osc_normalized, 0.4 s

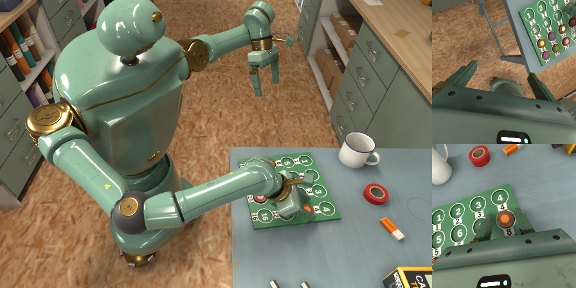R 702 108 27, 52 50 -70, 69 -72 0, 48. L 392 336 152, 36 -11 -92, 8 -99 15, 110. Camera 792 -361 709, -46 51 -73, 74 67 0

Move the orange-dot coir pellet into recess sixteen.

[0.000, -0.002, -0.006, 0.000, 0.000, 0.000, 0.41, 0.000, 0.000, 0.000, 0.000, 0.000, 0.000, -1.00]
